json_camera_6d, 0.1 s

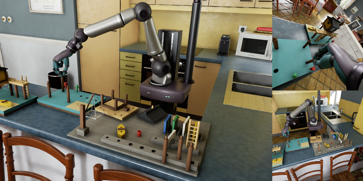R -407 -90 1200, -6 92 38, -91 10 -39, 0, tips 15 38 124, 24 53 125, 6 53 125, -10 40 64, -21 39 58. Base. Camera 496, 3 -93 -36
{"arm": {"position": [-0.407, -0.090, 1.200], "rotation": [0.399, 0.368, -0.840, -0.915, 0.097, -0.392], "gripper": 0.000, "thumb": [0.015, 0.038, 0.124], "index": [0.024, 0.053, 0.125], "middle": [0.006, 0.053, 0.125], "ring": [-0.010, 0.040, 0.064], "little": [-0.021, 0.039, 0.058]}, "base": [0.000, 0.000, 0.000]}

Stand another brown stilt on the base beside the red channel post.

{"arm": {"position": [-0.406, -0.079, 1.205], "rotation": [0.400, 0.368, -0.839, -0.915, 0.101, -0.391], "gripper": 0.000, "thumb": [0.016, 0.050, 0.120], "index": [0.023, 0.047, 0.124], "middle": [0.005, 0.048, 0.123], "ring": [-0.010, 0.040, 0.061], "little": [-0.020, 0.039, 0.056]}, "base": [0.000, 0.000, 0.000]}
